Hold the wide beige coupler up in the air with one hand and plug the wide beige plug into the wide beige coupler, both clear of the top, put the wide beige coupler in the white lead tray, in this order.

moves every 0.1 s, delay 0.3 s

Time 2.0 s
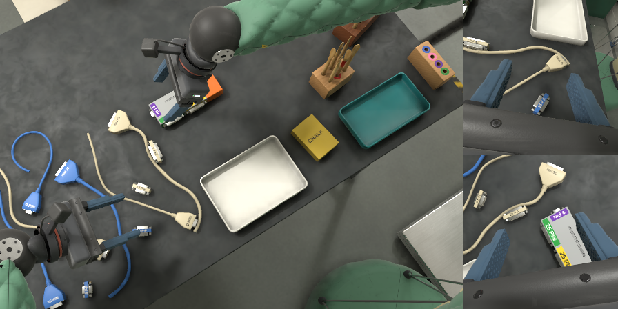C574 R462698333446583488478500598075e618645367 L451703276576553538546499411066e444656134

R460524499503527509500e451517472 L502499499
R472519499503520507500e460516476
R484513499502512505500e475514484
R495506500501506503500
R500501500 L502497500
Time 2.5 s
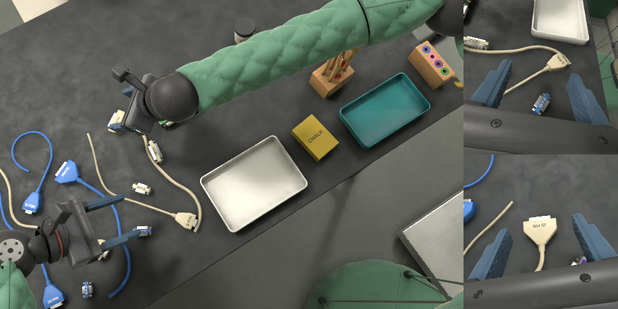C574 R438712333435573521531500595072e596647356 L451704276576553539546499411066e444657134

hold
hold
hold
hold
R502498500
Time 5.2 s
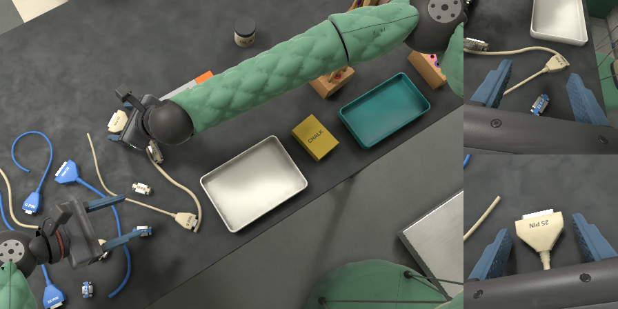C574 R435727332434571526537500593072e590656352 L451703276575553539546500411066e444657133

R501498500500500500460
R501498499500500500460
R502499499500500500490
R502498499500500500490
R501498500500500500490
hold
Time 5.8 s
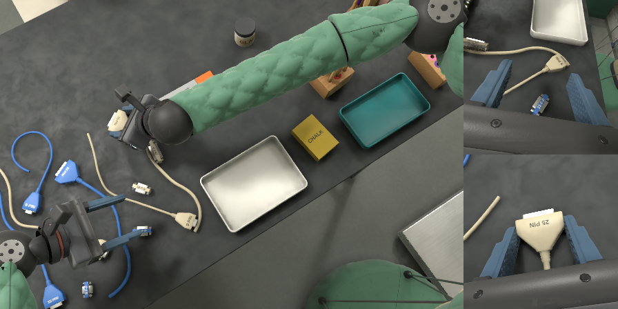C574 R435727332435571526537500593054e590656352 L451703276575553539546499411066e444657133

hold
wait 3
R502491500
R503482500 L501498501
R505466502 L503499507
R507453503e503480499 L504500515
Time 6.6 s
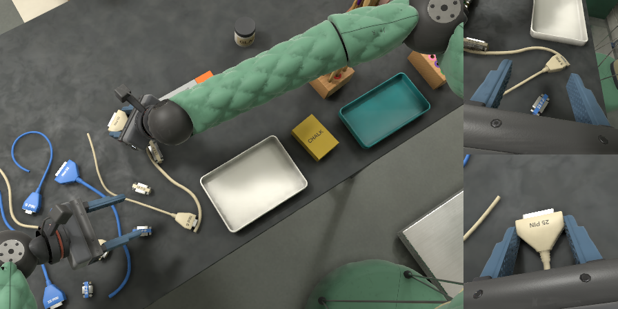C574 R435727332435571526537500593054e590656352 L451703276575553539546499411066e444657133

R509444503500498500500e507474500 L507503530e490502534
R511445499500495500500e510477502 L510507543
R516451496500490500500e516483507 L511514553
R522463493500484500500e521492512 L511516557
R527477490500479500500 L511517554e491517557
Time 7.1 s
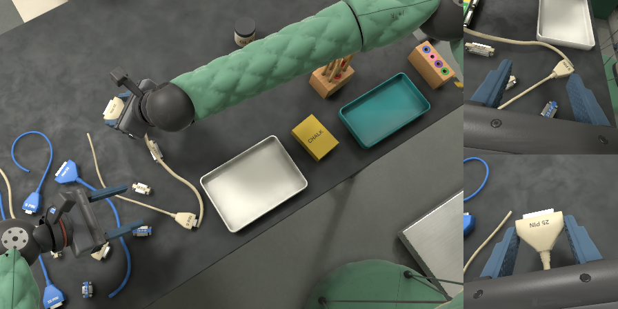C574 R437708333434571526536500593054e594645354 L453704283575553539546500411066e442657140

R531490488499476500500 L509516544e494529544
R533497486499474500500 L506514528e496529532
R533499486500474500500e512516512 L503508515e498519519
R533497486500474500500e522533517 L502502505e500512511
R535499487499474500500e520547517 L502500501e498512508
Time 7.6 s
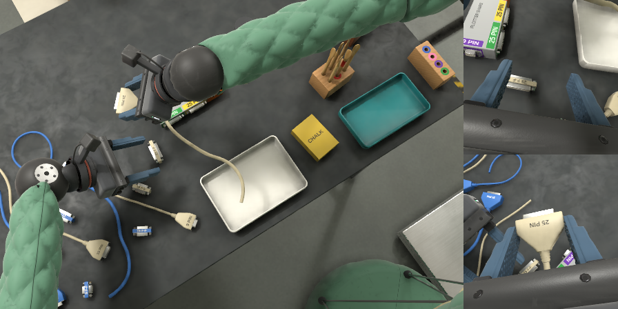C574 R449692329430571505506500600054e609639362 L458713311576553538546499411066e437661166

R531500490499477500500 L501498500
R523500491499481500500
R515501493500488499500
R508500496500494499500
hold
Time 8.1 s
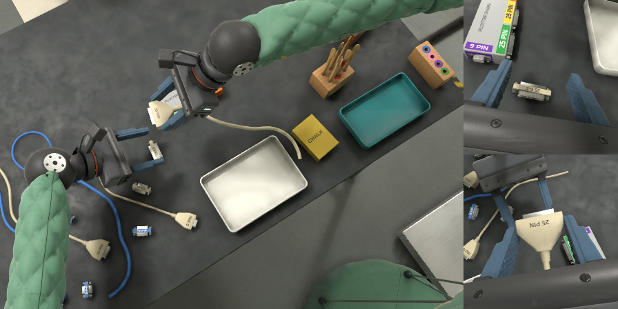C574 R466691323435571473462500592054e624652371 L458716315575553539546499411066e437667169

L502498500
hold
hold
hold
hold
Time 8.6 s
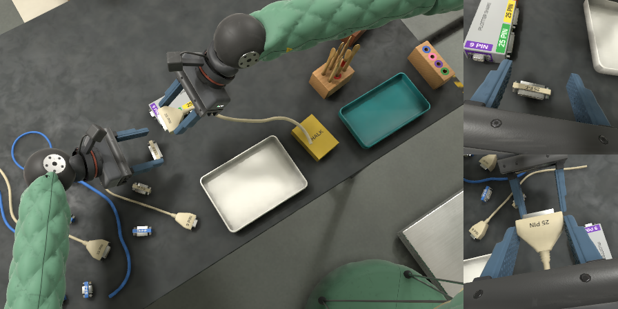C574 R470692321439572466451500587054e626656372 L458716315575553539546499411066e437667169

hold
hold
L500502500
L499507501
L499514501500501500500
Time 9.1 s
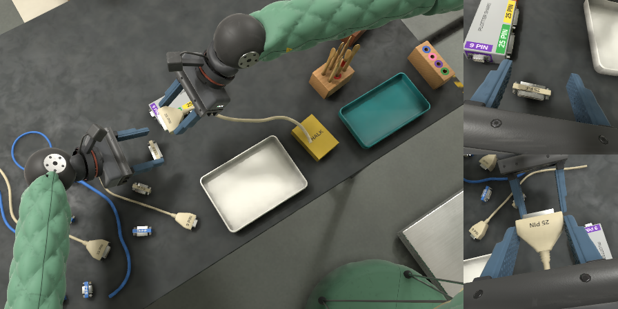C574 R470692321439572466451500587054e626656372 L458716315575553539546499411066e437667169

L500519500
L500518500
L501513500
L502507500
L502503500
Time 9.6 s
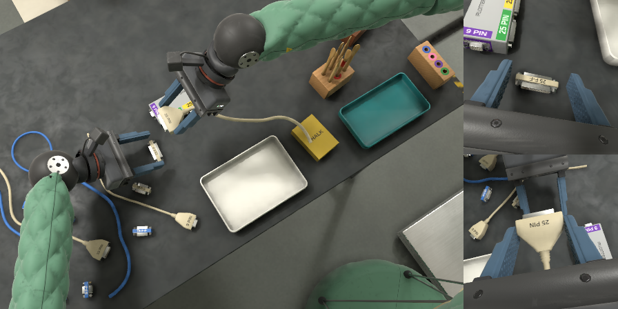C574 R470692321439572466451500587054e626656372 L457723315576553538545499411066e437670171

hold
hold
L501498500501500501460
L501498500501500501460
L501498499500500500460
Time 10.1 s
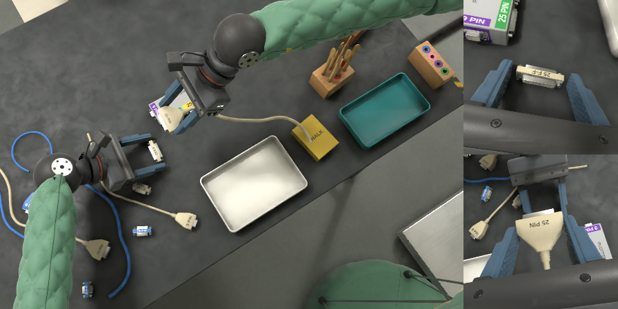C574 R470692321439572466451500587054e626656372 L458727315576553538545499411066e437672171

L501498499500500500460
L501498500500500500490
L501498500500500500490
L501498500500500500490
hold
hold
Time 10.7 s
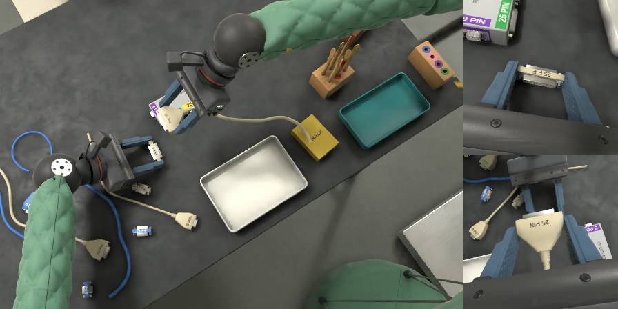C574 R470692321439572466451500587054e626656372 L457727315576553538545500411053e437672171

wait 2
Re493506498 L502491500e500497508
L501481499
L497466495500498500500
L493454491500497500500
L494444493500497500500e501483493
L502443499500498500500e501481500
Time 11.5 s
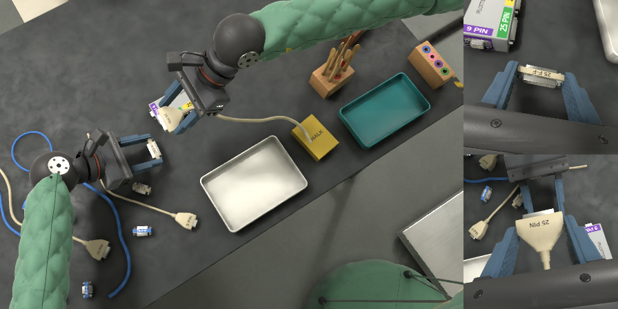C574 R470692321439572466451500587054e626656372 L457722315576553539545500411053e437670171

L510451505
L515463508
L513479507
L509490504
L505496501
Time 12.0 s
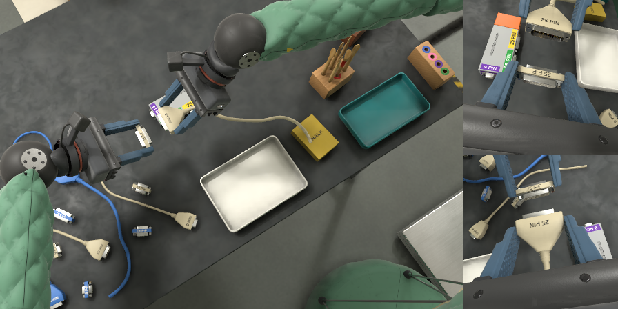C574 R470692321439572466451500587054e626657372 L458695314574553542549500413053e437661166

hold
hold
hold
hold
hold
L502498501
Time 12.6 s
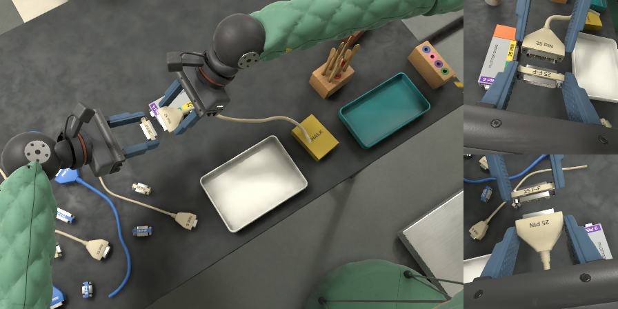C574 R470692321439572466451500587054e626657372 L460692316574553542549500413053e437659167

hold
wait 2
R500497498
R498497497500499500500
R496497496
R496498497
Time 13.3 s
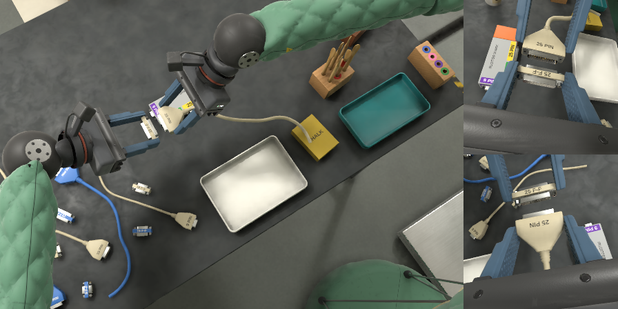C574 R470692321439572466451500587054e626657372 L460692316574553542549500413053e437659167

R496498497
R497498498
R497498497
R497498497
R498498497500500500500
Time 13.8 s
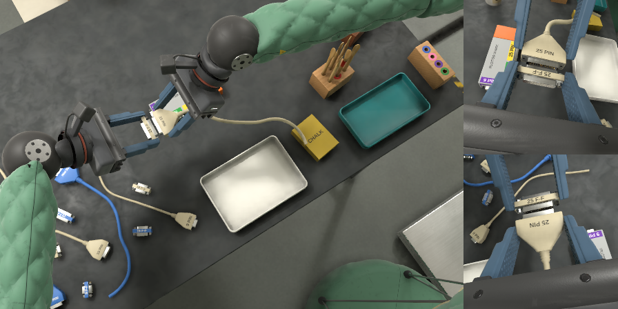C574 R467692320440572465450500587054e623657371 L460692316574553542549500413053e437659167

R500498498
hold
hold
R498498498500496500500
R495498497500493501500
R494499496500494501500 L503499500500500499500
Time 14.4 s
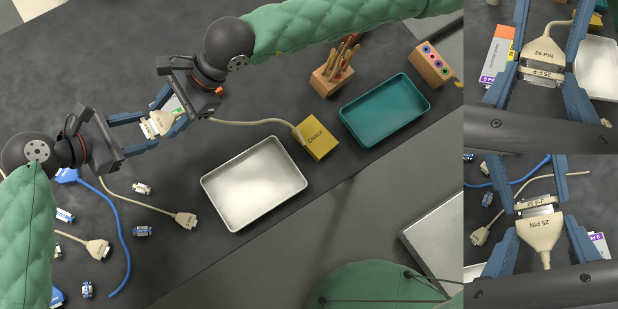C574 R466692319440572465450500587054e622656370 L460692316574553542549500413053e437659167

R495499495500499501500 L505499501
R497498494500507502500e493494497
R498497494499514502500e499483498
R498497494499511502500e495490497
R497499496 L507499502501500499500
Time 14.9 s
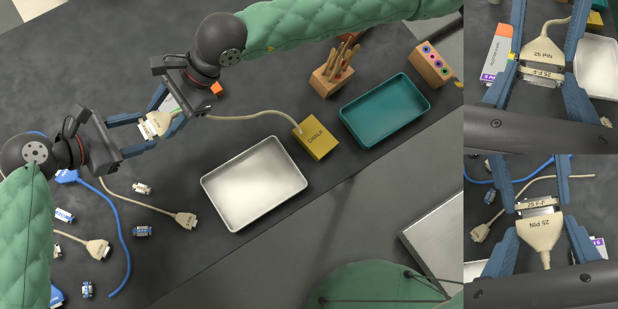C574 R464692319443573462445501583054e619659369 L459692316574553542550500413053e438659167

R496499498499493501500 L507500503
R495499499499486501500
R496499498499489502500
R497498496
R498498494500506502500
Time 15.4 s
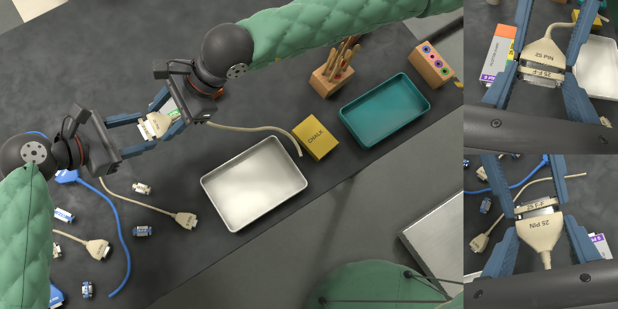C574 R464691318439572467453500588054e620654369 L459691315574553542550500413053e437659167

R498498493500514502500
R498498494500512501500
R497498496499504501500
R496499498499493501500
R496500499499486502500
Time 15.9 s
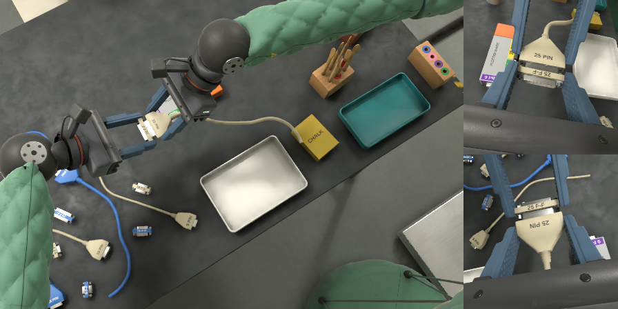C574 R464692318439572467453500588054e620654369 L459692315574553542549500413053e437659167

R496499498499489502500
hold
R498497495500502501500
R499498495500506501500 L508498501
R498499496
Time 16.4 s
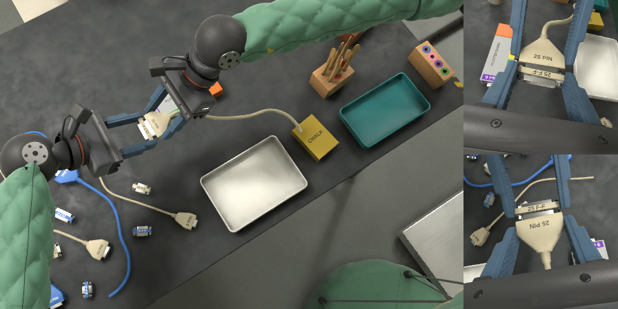C574 R463692319442572462445501584054e619658369 L459692316573553543550500414053e437659166

R498499497499503502500
hold
hold
hold
hold
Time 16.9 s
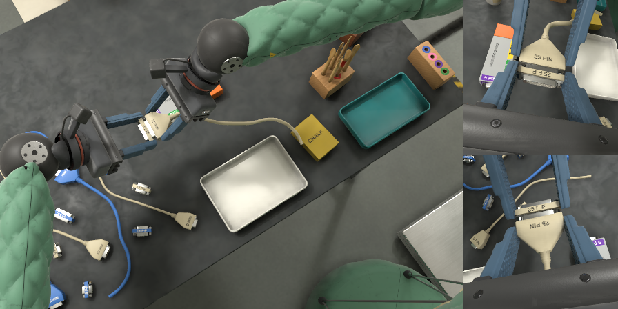C574 R463692318440572465450500586054e619656369 L459692315574553542549500413053e437659167

hold
hold
hold
hold
R498498497500503501500
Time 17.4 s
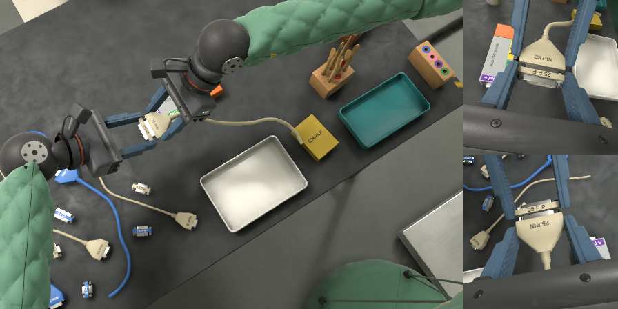C574 R463692318440572465450500587054e619655369 L459692316574552542549500413053e437659167

R498498496500506501500
R498498496500505501500
R498499497500502501500
R497499498499498501500
R497499498499494501500
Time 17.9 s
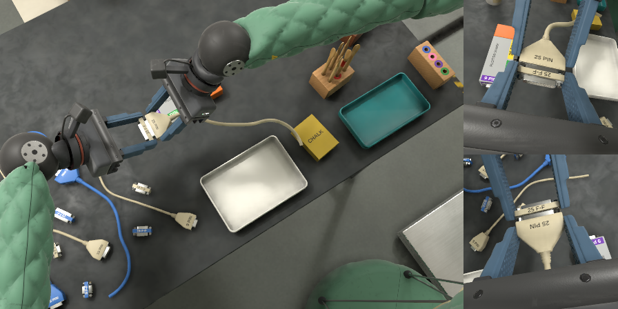C574 R463692318439572467453500588054e620654369 L459692316574552541548500413053e437659167

hold
hold
R498498496500501501500
R498498496500503501500
Re493501497
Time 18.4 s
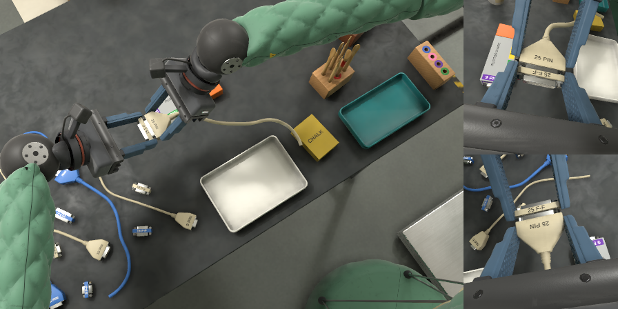C574 R463692318440572465450500587054e619655369 L459692316573552543551500414053e437659166

hold
hold
R498499497500499501500
R501499498
R504499500 L507499502500500500500
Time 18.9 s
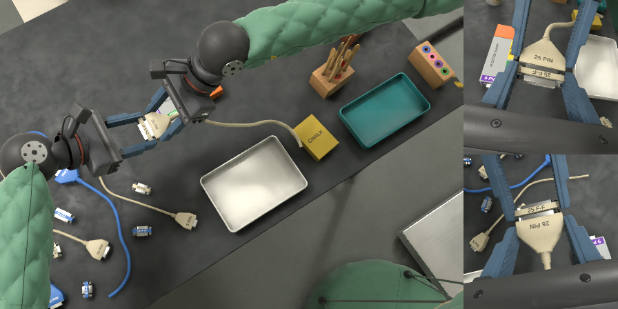C574 R463692318439572467452500588054e619653369 L459692316574552542549500413053e437659167

R506498502500500500500
R508498503 L504498501499500501500
hold
L500499499
R503498501
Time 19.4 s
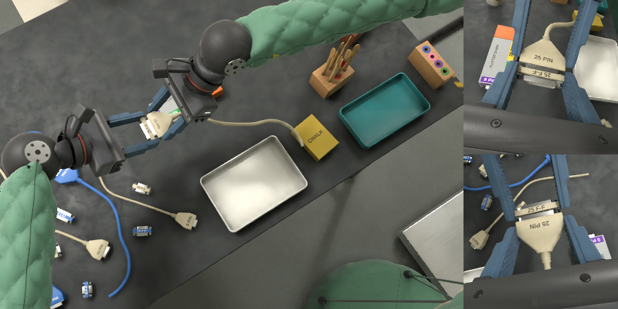C574 R464692318440572466452500587054e620654370 L460692316574552542549500413053e437659167

hold
hold
R501498500 L499498499500500500500
R499498498 L499498499500500500519
hold
hold
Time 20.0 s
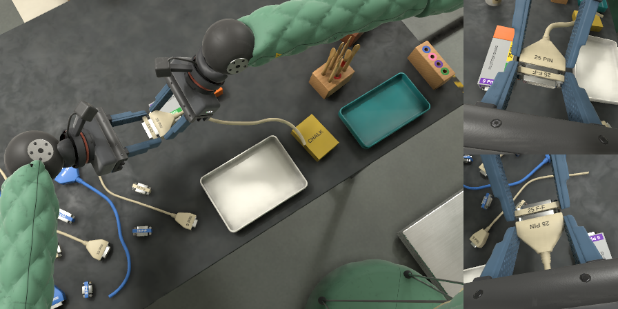C574 R465692319439572466452500588054e621654370 L461692316574553542549500413053e437659167

hold
L501498499
L497493497
L491486493
R505498498500499500500 L482475488
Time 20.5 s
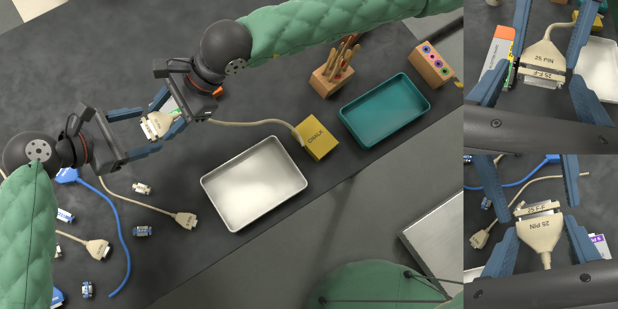C574 R465692318440572467452500588054e620654370 L460692316574553542549500413072e437659167

R511498495 L475467484
R523499489500497501500 L476468485
R535499483500495501500 L483476489e500493505
R545500479499494501500 L492487495
R552500475499493500500e529506510
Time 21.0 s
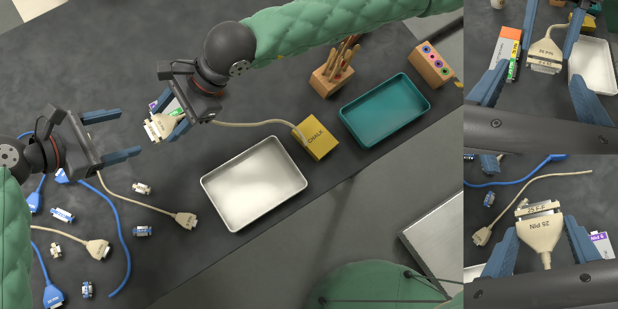C574 R467692317440572466450500587054e622654370 L451681311574553542549500413072e438657164

R554501474499493500500e530505509
R555501472499492500500
R550501475499493500500 L501498499
R543500478500494500500
R530500485500495500500
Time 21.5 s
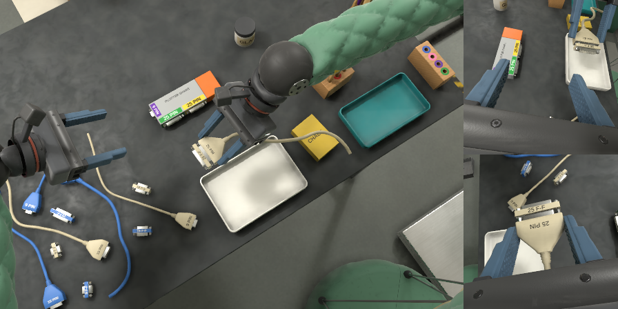C574 R493693304443571459441500581054e639654376 L448677309574553542549500413072e438655163

R518499491 L501499500
R508499496
hold
hold
R502498500
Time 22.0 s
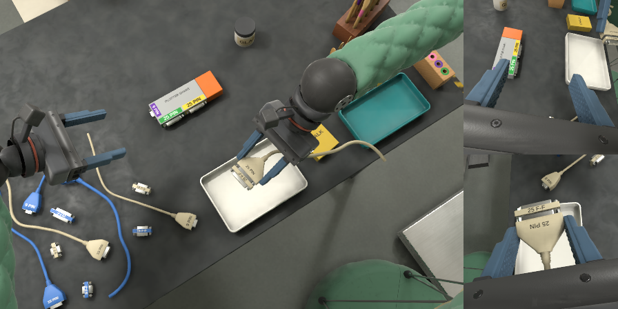C574 R509694296446571454435500576054e651656378 L447677309574553542549500413072e438655163

hold
L502498500
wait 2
R501504500501500499500
R500512500502500498500
R499525499503500496500e486506498
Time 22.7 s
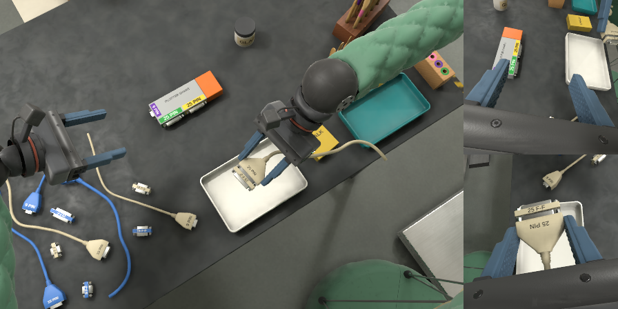C574 R510694296447571454434500575054e651656378 L447677309574553542549500413072e438655163

R499536499504499495500e484508498
R499543499504500496500e484514498
R500544500503500497500e487519499
R501540500e490520499
R502530500
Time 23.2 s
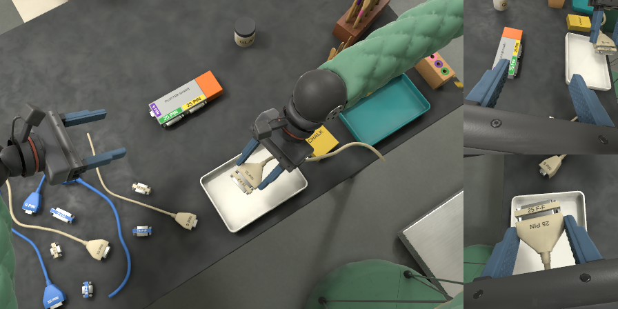C574 R509704295451575456434500575054e648658378 L447677309574553542549500413072e438655163

R502520500
R501510500
hold
R502500500500500500515
hold
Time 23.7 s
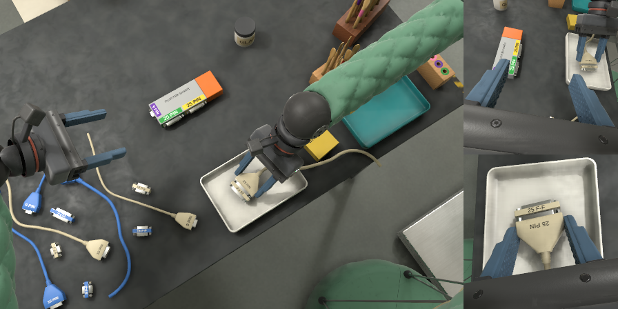C574 R508724295453578458434500575054e645665378 L447677309574553542549500413072e438655163

R501499500
hold
hold
hold
R502492499
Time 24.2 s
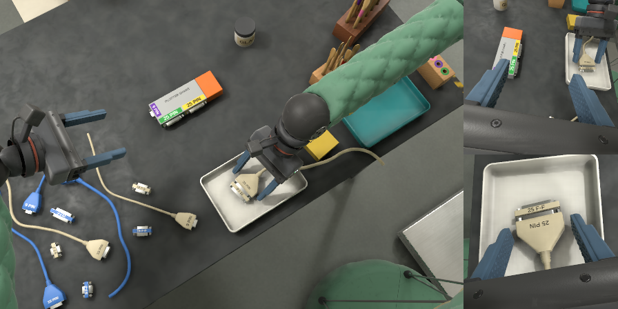C574 R508725296453578458434501575069e645666378 L447677309574553542549500413072e438655163

R502484499
R502470500
R503459501
R505454504e505481500
R507456505
R507466504
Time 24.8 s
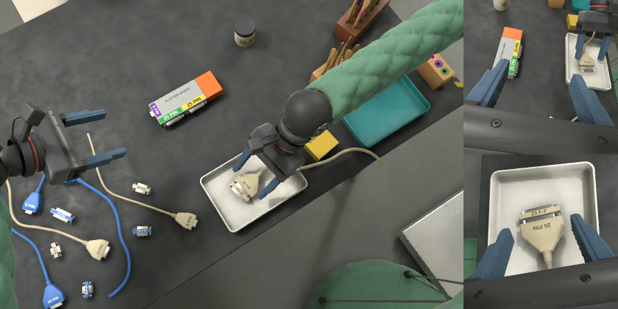C574 R509718296453578458434500575069e645663378 L447677309574553542549500413072e438655163

R505479503
R503489502
hold
hold
hold
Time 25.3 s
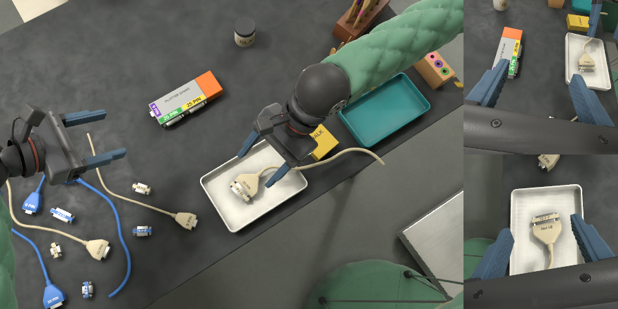C574 R511699298453578458434500575069e650653378 L447677309574553542549500413072e438655163

hold
hold
L501498499
hold
hold
L502498499
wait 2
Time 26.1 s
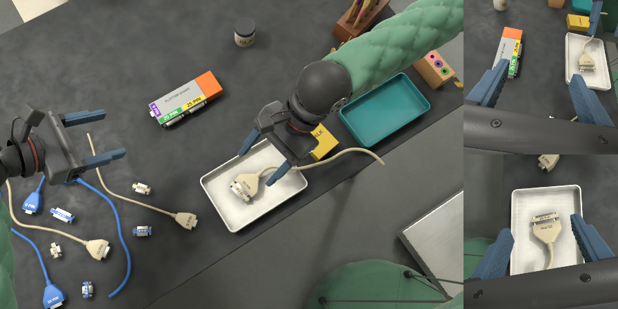C574 R511699298453578458434501575069e650653378 L447677309574553542549500413072e438655163

hold
hold
hold
hold
hold
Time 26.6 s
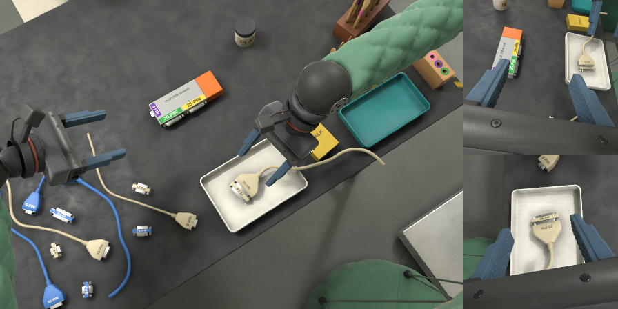C574 R511699298453578458434501575069e650653378 L447677309574553542549500413072e438655163

hold
hold
hold
hold
hold
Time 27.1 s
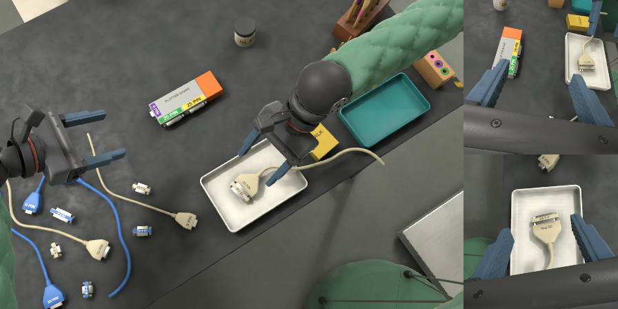C574 R511699298453578458434501575069e650653378 L447677309574553542549500413072e438655163

done
